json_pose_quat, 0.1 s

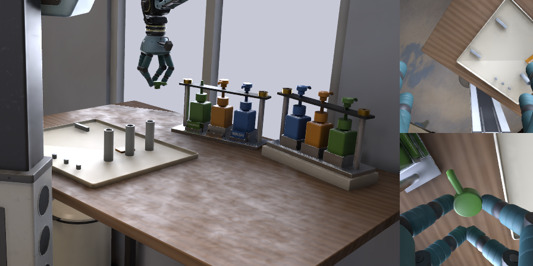R 548 -207 159, 0 -1 -100, -60 80 -1, 22, tips 19 -17 130, 19 20 131, -19 6 130, -19 -5 130. L 472 145 452, 0 0 -100, 0 -100 0, 112, tips 19 66 131, 19 -66 131, -19 -66 131, -19 66 131. Base. Camera -1075 -463 478, 96 7 -28, 9 -99 6
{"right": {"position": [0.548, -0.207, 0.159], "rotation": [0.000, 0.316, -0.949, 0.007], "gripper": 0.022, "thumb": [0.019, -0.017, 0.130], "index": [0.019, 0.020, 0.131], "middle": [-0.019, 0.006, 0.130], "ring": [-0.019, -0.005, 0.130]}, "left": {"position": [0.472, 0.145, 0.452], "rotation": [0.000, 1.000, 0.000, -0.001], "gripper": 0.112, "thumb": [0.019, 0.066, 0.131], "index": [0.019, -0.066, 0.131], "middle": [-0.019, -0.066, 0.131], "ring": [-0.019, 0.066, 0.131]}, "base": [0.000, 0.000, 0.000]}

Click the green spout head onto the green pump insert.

{"right": {"position": [0.567, -0.274, 0.197], "rotation": [-0.017, -0.019, -0.999, 0.026], "gripper": 0.007, "thumb": [0.019, -0.008, 0.127], "index": [0.019, 0.005, 0.125], "middle": [-0.019, -0.008, 0.123], "ring": [-0.019, 0.008, 0.123]}, "left": {"rotation": [0.000, 1.000, 0.000, -0.002]}}
